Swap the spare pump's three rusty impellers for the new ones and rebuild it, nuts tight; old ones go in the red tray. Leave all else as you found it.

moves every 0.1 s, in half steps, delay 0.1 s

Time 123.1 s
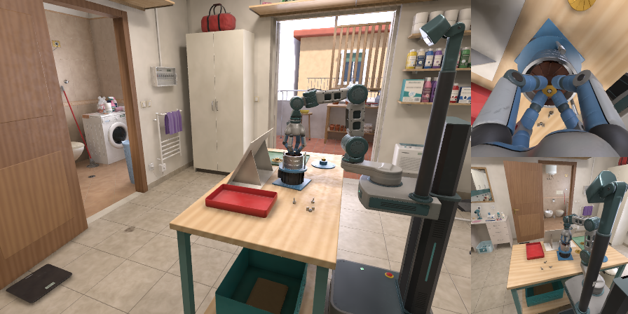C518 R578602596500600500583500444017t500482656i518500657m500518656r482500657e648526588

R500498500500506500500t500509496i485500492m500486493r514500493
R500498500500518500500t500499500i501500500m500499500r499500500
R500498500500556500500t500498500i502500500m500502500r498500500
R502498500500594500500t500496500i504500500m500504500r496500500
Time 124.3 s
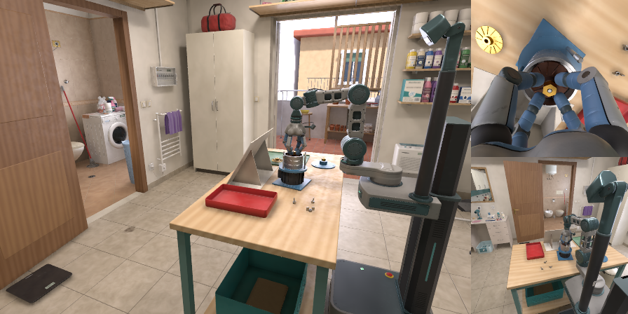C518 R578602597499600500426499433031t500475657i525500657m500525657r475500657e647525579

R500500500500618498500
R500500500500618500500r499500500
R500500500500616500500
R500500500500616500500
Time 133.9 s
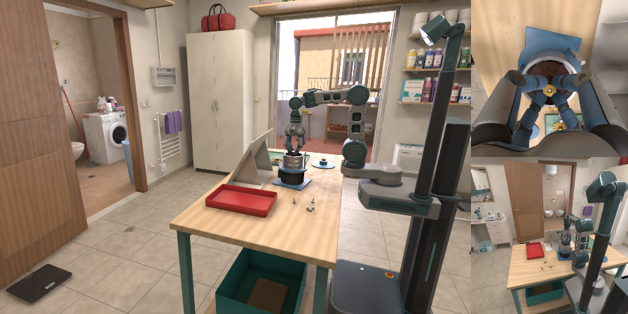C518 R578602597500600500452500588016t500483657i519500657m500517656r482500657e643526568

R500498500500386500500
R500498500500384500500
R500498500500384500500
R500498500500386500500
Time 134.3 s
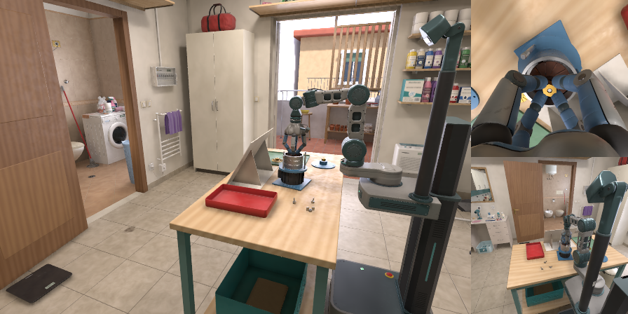C518 R578602597500600500402500522016t500483657i519500657m500517656r482500657e645526573

R500498500500386500500e505500515
R502498500500384500500
R502498500500384500500
R502498500500386500500
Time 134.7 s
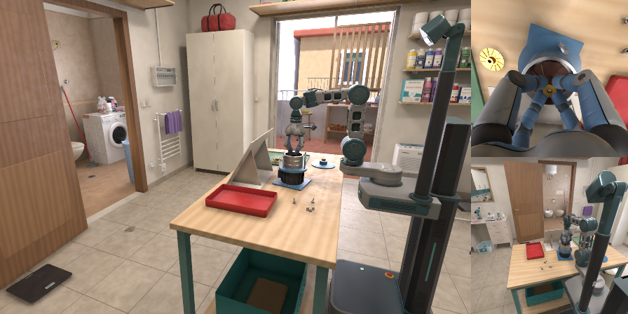C518 R578602597500600500419500441016t500483657i519500657m500517656r482500657e647526577

R502498500500386500500
R502498500500384500500
R502498500500384500500
R502498500500386500500
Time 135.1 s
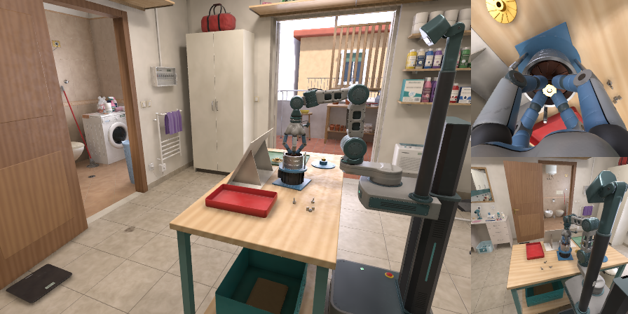C518 R578602597500600500492500400016t500483657i519500657m500517656r482500657e648526582

R500498500500386500500t500518490i475501485m500477486r527501484
R500498502500386500500i475501485r527501484
R502496502500392500500i475501485r527501484
R502490500500432500500i475502485r527502484
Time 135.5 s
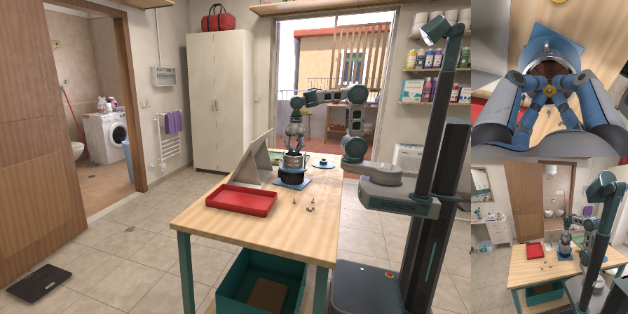C518 R578602597500600500569500427016t500483657i519500657m500517656r482500657e648526586

R500482500500476500500i475502485r527502484
R500472500i475502485r527502484
R500464498500504500500i475502485r527502483
R497466486500522500500i475502485r527502483
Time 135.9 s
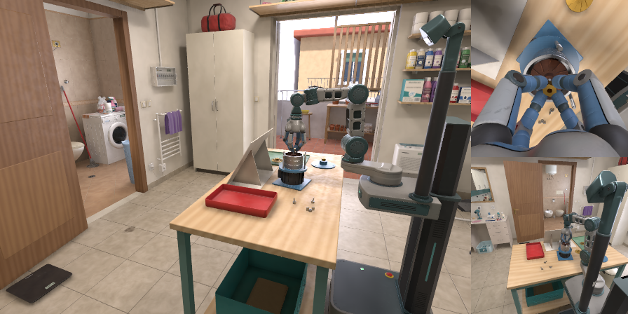C518 R578597597500600500582500442016t500483657i519500657m500517656r482500657e649526588

R493474469500544500500i475502485r527502483
R486486438500566500500i474502485r527502484
R481498408500582500500i474502485m500477487r527502484
R477510388500588500500i475502485r527502484
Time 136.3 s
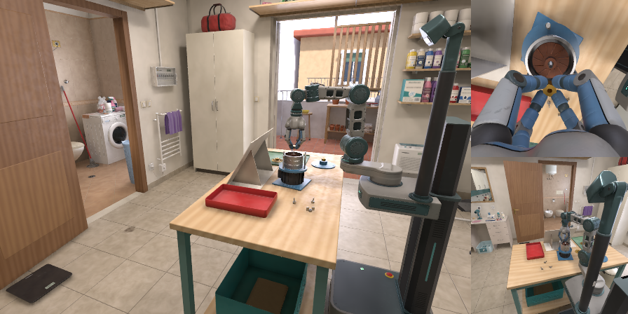C518 R576592587500600500555500417016t500483657i519500657m500517656r482500657e649526584

R474518383500586500500i475502485r527502484
R474524385498582500500i475502485r527502484
R476530384498580500500i475502485r527502484
R478536386498578500500i475503485r527503484
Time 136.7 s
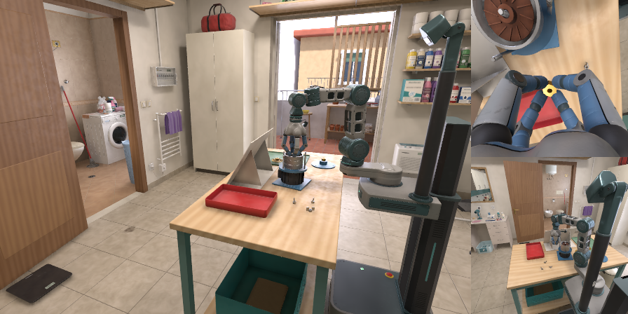C518 R570597562500600500496500400016t500483657i519500657m500517656r482500657e643526573

R477542388500576500500i475503485r527503484
R476548393500576500500i475503485r527503484
R476552395498576500500i475503485r527503484
R480562400498574500500i475503485r527503484
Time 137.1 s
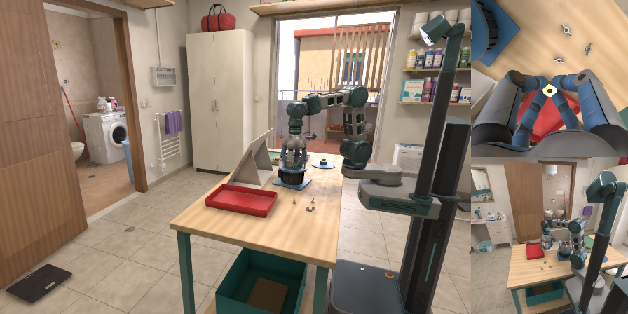C518 R566606539500600501443501418016t500483657i519500657m500517656r482500657e634527560

R481570406498572502500i475503485r527503484
R481582416500568502500i475503485m500478487r527503484
R484590430500564502500i475503485r527503484
R489594449498554502500i475503485r527503484
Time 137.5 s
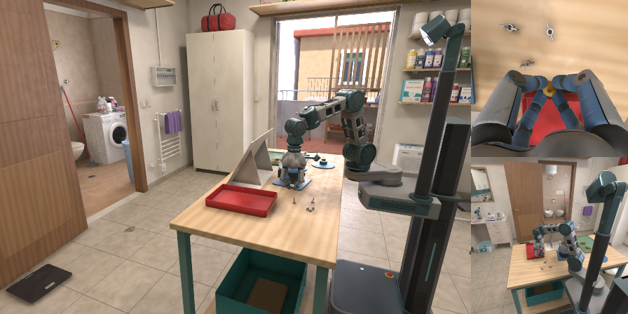C518 R561625517501600501407501462016t500483657i519500657m500517656r482500657e622532543

R493590471498542502500i475503485r527503484
R497576488498526500500i475503485r527503484
R498558498498512500500i475503485r527503484
R498530502i475504485r527504484
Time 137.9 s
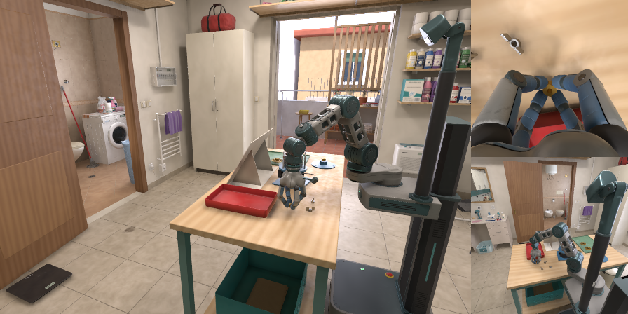C518 R560642513501600501401501483016t500483657i519500657m500517656r482500657e615536537

R500508502i475504485r527504484
Ri475504485r527504484
Ri475504485r527504484
Ri475504485r527504484
R500504502i475504485r527504484
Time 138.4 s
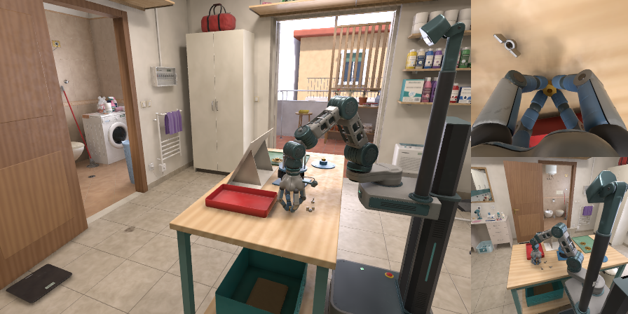C518 R560643513500600500401500483016t500483657i519500657m500517656r482500657e614537537

R500510502i475504485m500477487r527504484
R500512500i475504485r527504484
R500510500i475504485r527504483
R500506500i475504485r527504483
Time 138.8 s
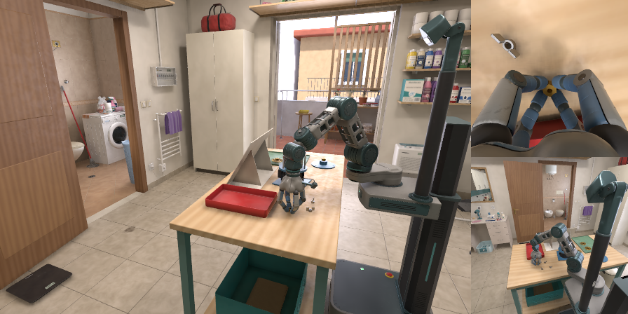C518 R560645513500600500401500483016t500483657i519500657m500517656r482500657e614537537

Ri475504485r527504483
R500500500i475504485r527504484
Ri475504485r527504484
Ri475504485r527504483
Ri475504485r527504483
Ri475504485r527504483
Ri475504485r527504483
Rt500512494i483503491m500485492r518503490
Rt500503499i496501498m500496498r504501498
Rt500498500i502500500m500502500r498500500
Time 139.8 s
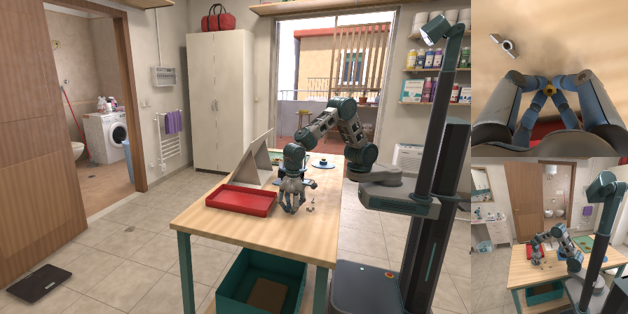C518 R560645513500600500401500483016t500483657i519500657m500518656r482500657e613537537

Rt500496500i503500500m500504500r497500500
Rt500495500i504500500m500504500r496500500
Rt500497500
Ri503500500r497500500
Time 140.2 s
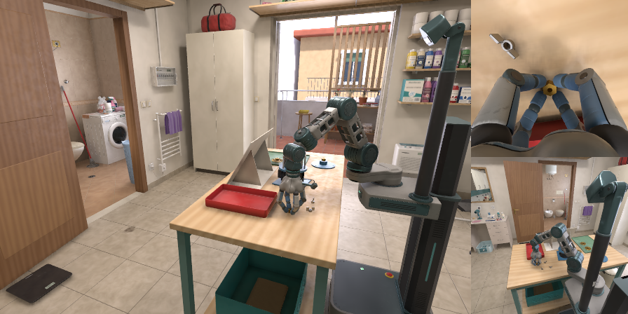C518 R560645513500600500401500483025t500478657i523500657m500522657r479500657e613537537

Rr497500500
R500494500t500499500r498500500
R500476500r499500500
R500452502498502502500t500499500i499500500m500501500
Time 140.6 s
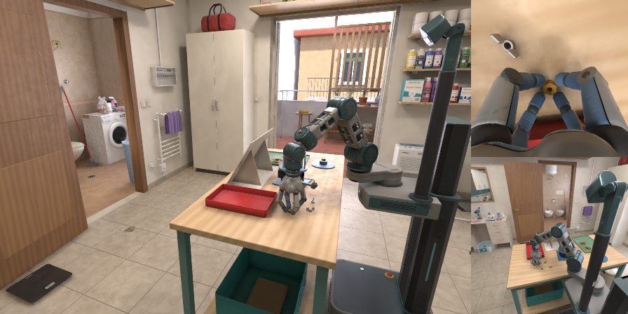C518 R560644513500600500401501483027t500477657i525500657m500523657r476500657e613537537

R502422508498508502500t500499500i499500500m500502500
R504398516500512500500t500499500i500500501
R505388532502518498500t500499500r499500500
R509390551502522498500i501500500
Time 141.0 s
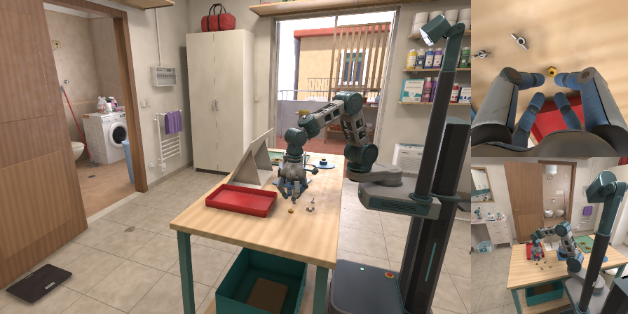C518 R561626516499600500401499489030t500476657i524500657m500524657r476500657e621532541

R514400571500526500500m500501501
R517412586500530500500
R522426598500532498500
R522440608502534498500
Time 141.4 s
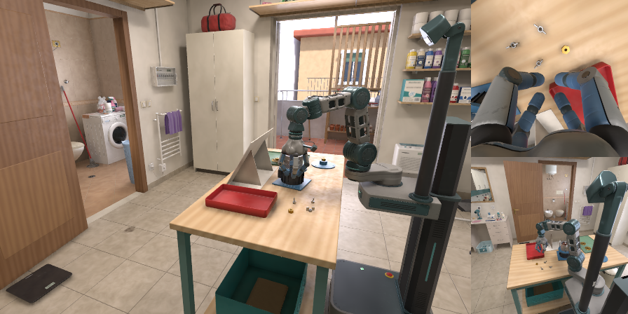C518 R564606531499600500400499509031t500475657i525500657m500525658r475500657e632528550

R524452616502534498500
R525462619502534498500
R525470621500536498500
R526478623500536498500
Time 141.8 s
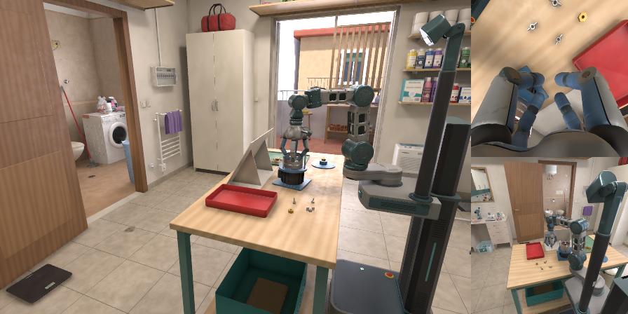C518 R569596555499600500406499533031t500475657i525500657m500525658r475500657e640526559

R526486623502536500500
R525492619502536500500
R525496611502536500500
R523500601500536498500
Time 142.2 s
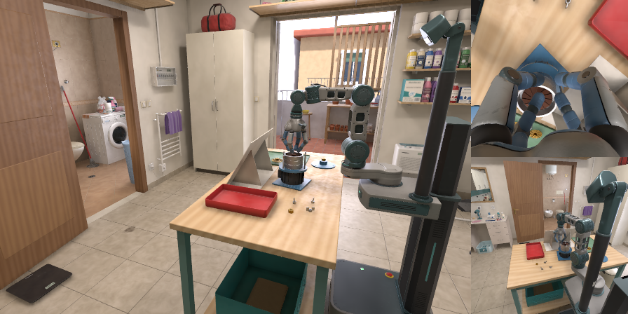C518 R574593581499600500418499557031t500475657i525500657m500525658r475500657e645526566

R518502580500534498500
R510504555502528500500
R506502527502516500500
R502500508
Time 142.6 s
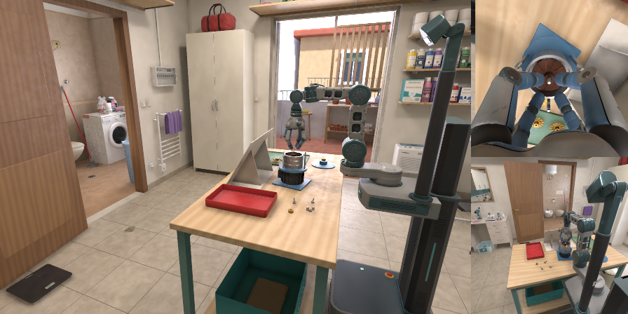C518 R578594596500600500433500574031t500475657i525500657m500525658r475500657e646526571

hold
hold
hold
R500526498
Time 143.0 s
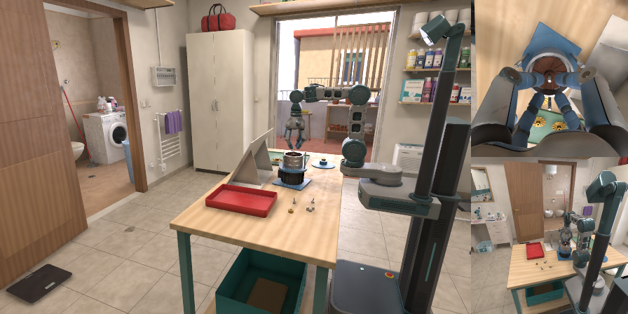C518 R578594596500600500434500575031t500475657i525500657m500525658r475500657e645526571

R500552498
R500556498
R500544500
R500526500
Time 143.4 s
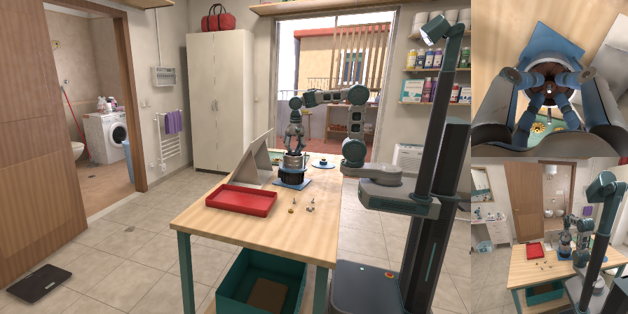C518 R578603596500600500434500575031t500475657i525500657m500525658r475500657e644526571

hold
hold
R500504500500498500500t500504500i496500500m500495500r504500500
hold
Rt500504500i496500500
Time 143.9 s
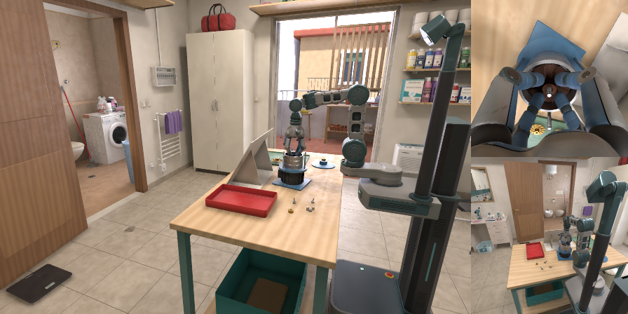C518 R578605596500600500433499574030t500476657i525500657m500524657r475500657e644526571

Rt500504500i496500500m500495500r504500500
Rt500504500i496500500m500495499r504500500
Rt500499500i496500500m500494499r504500500
Ri496500500m500497500r499500500
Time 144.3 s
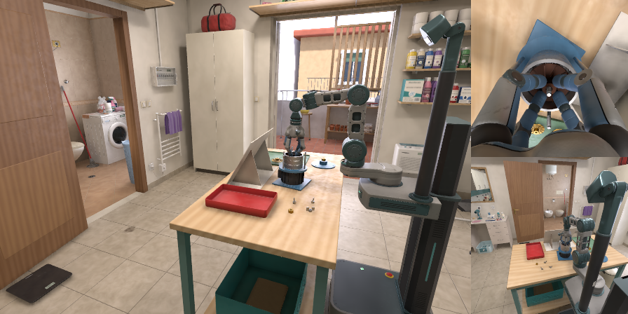C518 R578605596499600501433499574021t500481657i520500657m500520658r480500657e644526571

Rt500503499i496500498m500495498r505500498
Rt500510497i488500494m500487494r513500494
Rt500514494i481500489m500480489r521500489
R502500500t500513493i480500489m500479488r521500489
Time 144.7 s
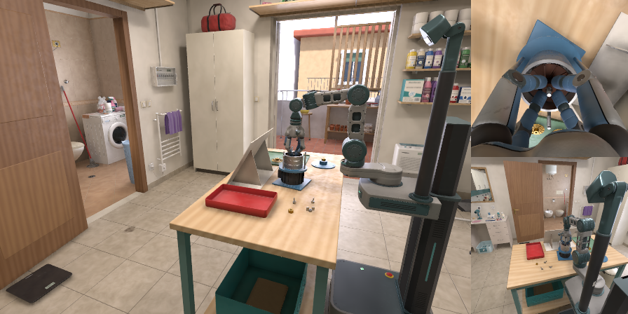C518 R578605596499600501433499574018t500482657i518500657m500519657r481500657e644526571

R500484500
R500462500
R500436500
R500422498
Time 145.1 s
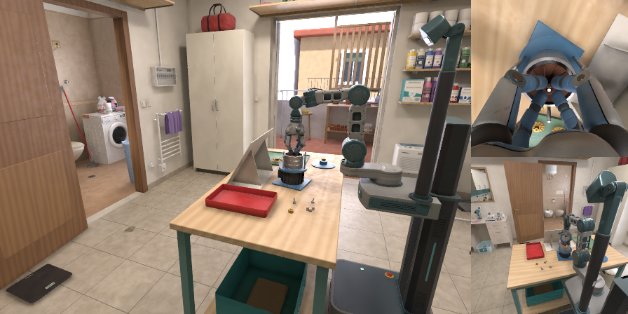C518 R578598596500600500433500574017t500482656i517500657m500518657r481500657e645526571

R493432489
R486454474
R471478451
R454494432
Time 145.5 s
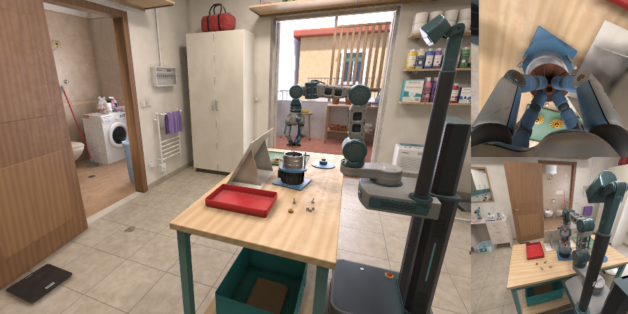C518 R576587593500600500433500574017t500482656i517500657m500518657r481500657e645526570

R438512417
R428526409
R423534411
R418540418
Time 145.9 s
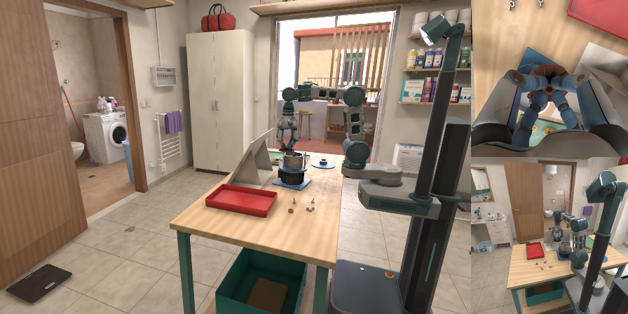C518 R560592573500600501433500574017t500482656i517500657m500518657r481500657e631527564

R413546425
R411550432
R408552437
R405554443
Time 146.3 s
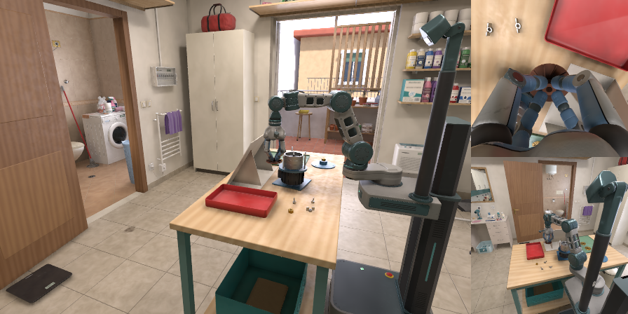C518 R544601559501600501433500574017t500482656i517500657m500518657r481500657e618532560

R405556452
R409556459i481501490r520501489
R421554469i482501490r520501489
R437550477i482501490r520501489
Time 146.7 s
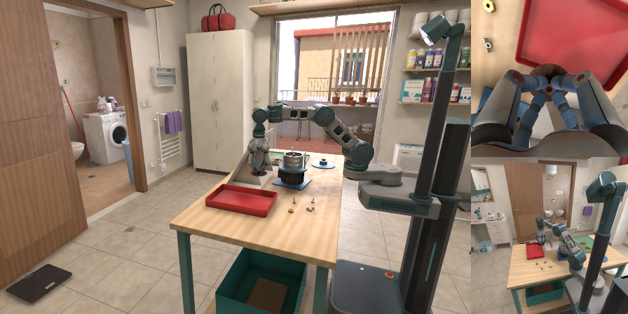C518 R524612549501600500433500574017t500482656i517500657m500518657r481500657e598547554

R463546490i482501490r520501489
R483542498i482501490r520501489
R497524503i482501490r520501489
R500508502i482502490m501480489r520501489
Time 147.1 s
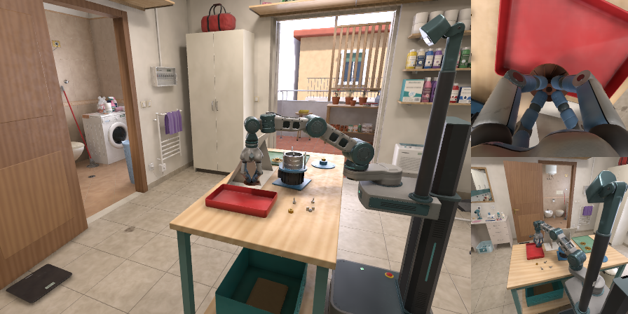C518 R518622546500600500433500574017t500482656i517500657m500518657r481500657e589559552

Ri482502490m501480489r520502489
Ri482502490m501480489r520502489
R498498502i482502490m501480489r520502489
Ri482502490m501480489r520502489
R496506501i482502490m501480489r520502489
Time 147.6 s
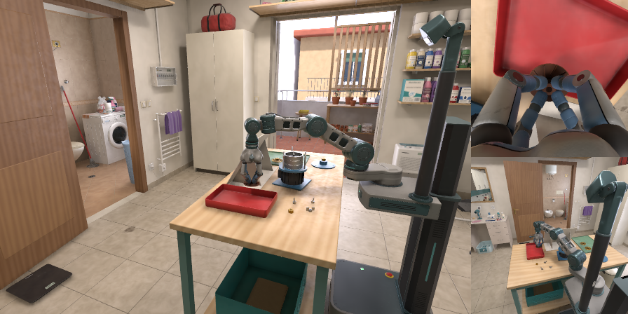C518 R518623546500600500433500574017t500482656i517500657m500518657r481500657e590559553

R489520498i482502490m501480489r520502489
R483534498i482502490m501480489r520502489
R479542499500502500500i482502490m501480489r520502489
R483548498i482502490m501480489r520502489
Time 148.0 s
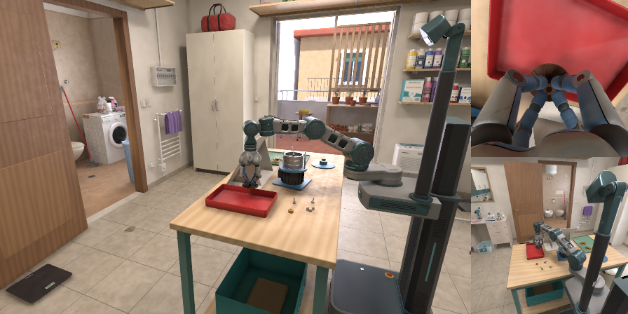C518 R515628546500600500433500574017t500482656i517500657m500518657r481500657e586565552

R491552498i482502490m501480489r520502489
R498550500i482502490m501480489r520502489
R502540502i482502490m501480489r520502489
R500526500i482502490m501480489r520502489
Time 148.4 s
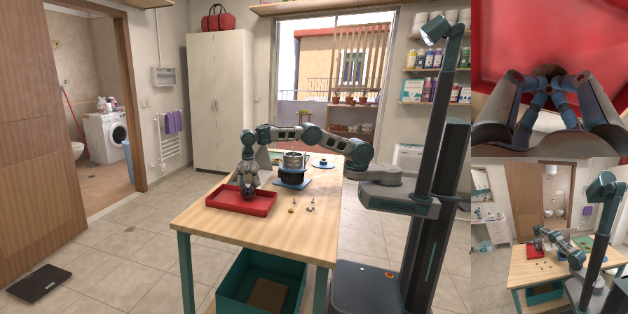C518 R513638546500600500434500575017t500482656i517500657m500518657r481500657e585569552

R500512500i482502490m501480489r520502489
Ri482502490m501480489r520502489
Ri482502490m501480489r520502489
Ri482503490m501480489r520503489
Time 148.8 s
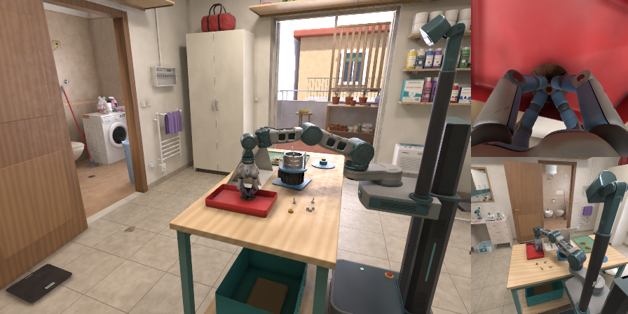C518 R513641546500600500434500575019t500481657i518500657m500519658r481500657e585569552

Rt500506497i491501495m501490495r511501495
Rt500501500i499500500m500500501r500500501
Rt500498500i502500500m500502500r498500500
Rt500496500i504500500m500504500r496500500
Rt500496499m500504499r496500499
Rt500497500i503500500
Rt500499500m500503500r497500500
Ri503500500
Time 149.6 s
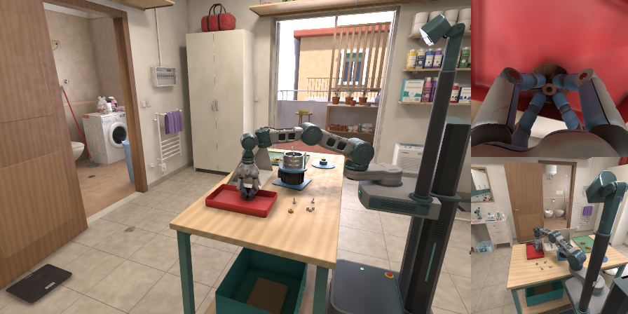C518 R513641546500600500434500575026t500477656i521500656m500522657r477500656e585569552

R500492500
R500474500
R506446501t500499500i502500500
R519420502t500498501i501500501m500501501
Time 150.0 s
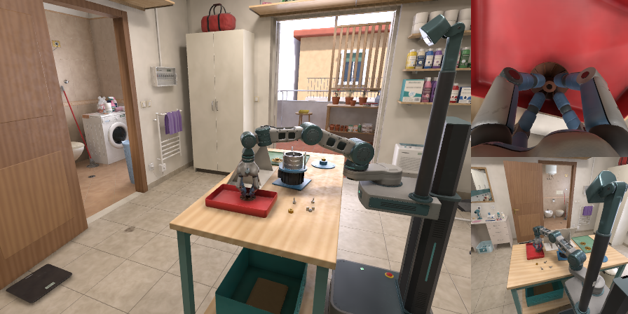C518 R514635546500600500434500575028t500477656i524500657m500524657r476500657e586567552

R540408503i501500501r499500501
R565408506
R583414512m500501500
R594422518
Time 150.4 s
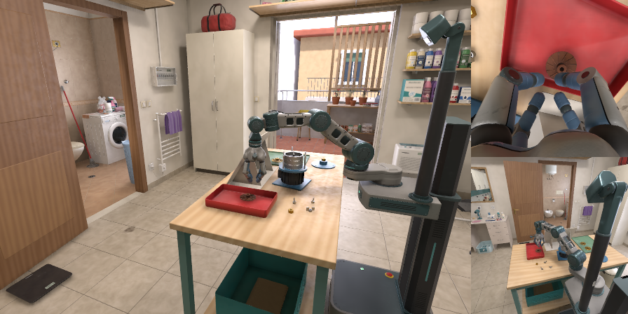C518 R523619547499600500434499575030t500475657i525500657m500525658r475500657e594553553

R600434527
R601442537
R601446549
R597452558
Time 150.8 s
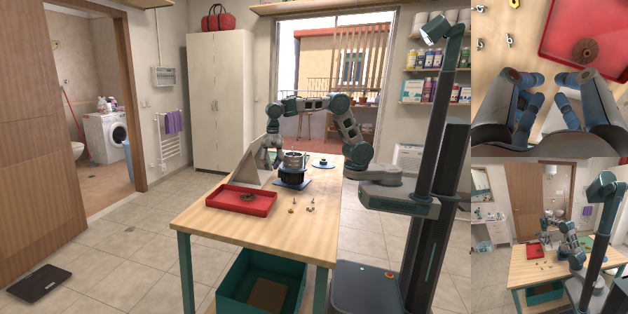C518 R547604554499600500434499575031t500475657i525500658m500525657r475500658e620531558

R593458567
R585462579e579480523
R577468589e569486523
R569472595e555492527
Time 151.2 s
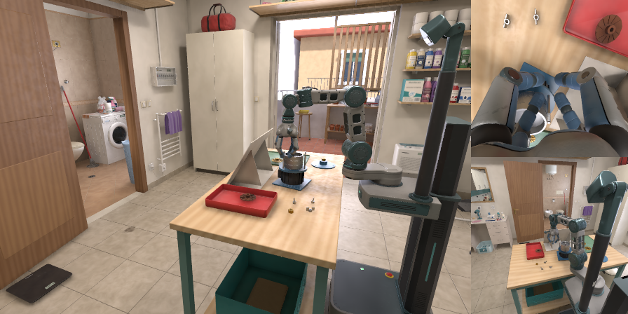C518 R563596568499600500433499575031t500475657i525500658m500525657r475500658e634527562

R559476599
R549482600
R536490588
R524496570
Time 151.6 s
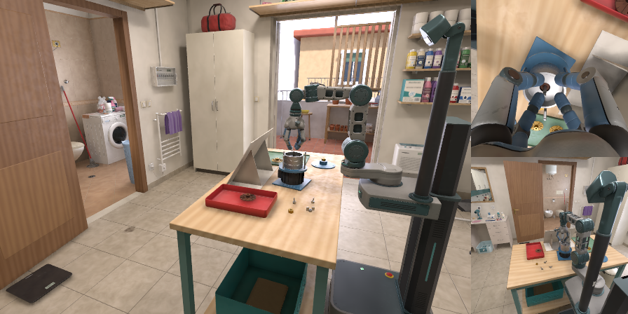C518 R575592588499600500434499575031t500475657i525500658m500525657r475500658e645526568

R514500546
R507500521
R501500504
hold
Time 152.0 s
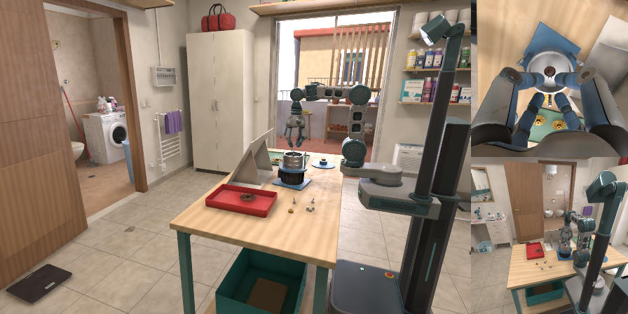C518 R578591597500600500433500575031t500475657i525500658m500525657r475500658e646526571

hold
hold
R500506500t500494500i506500500m500506500r494500500
R500512500t500482500i518500500m500517500r482500500
R500516500t500471500i529500500m500529500r471500500
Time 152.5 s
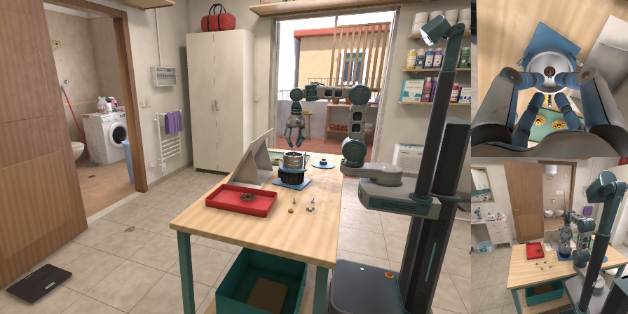C518 R578592596500600500434500575033t500474657i525500658m500526657r474500658e646526571

R500518500t500464500i536500500m500536500r464500500
R500520500t500473500i528500500m500528500r472500500
R500522500r483500499
R500522500i508500499
